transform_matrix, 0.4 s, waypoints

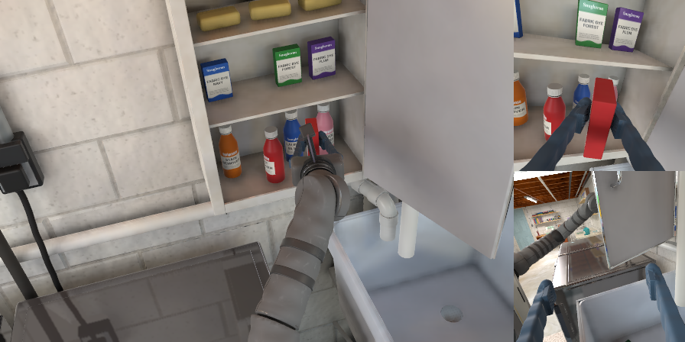R 245 -287 98, 51 85 -7, 86 -52 -2, 124. L 738 42 178, 83 -53 -18, -54 -84 0, 23. Camera -21 583 816, 71 -37 -60, -53 -84 -11
right matrix: 0.050 0.856 0.514 0.245 0.051 -0.517 0.855 -0.287 0.997 -0.017 -0.070 0.098; gripper: 0.124
left matrix: 0.148 -0.541 0.828 0.738 -0.095 -0.841 -0.533 0.042 0.984 0.001 -0.176 0.178; gripper: 0.023

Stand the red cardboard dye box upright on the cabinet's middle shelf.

right matrix: 0.050 0.856 0.515 0.245 0.051 -0.517 0.855 -0.287 0.997 -0.016 -0.070 0.098
left matrix: 0.165 -0.361 0.918 0.738 -0.064 -0.933 -0.355 0.022 0.984 0.000 -0.177 0.283; gripper: 0.000
